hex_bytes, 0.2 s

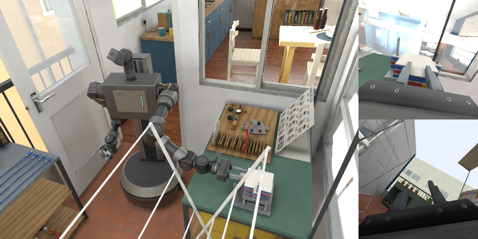R -574 1150 1208, 7 -55 -83, -61 -68 40, 50. L 250 955 819, 93 0 -38, -38 0 -93, 35. Base. Camera 1862, -4 59 80, 100 6 0

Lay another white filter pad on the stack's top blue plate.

8008008008008008008B17FC80280180080080078B800800800
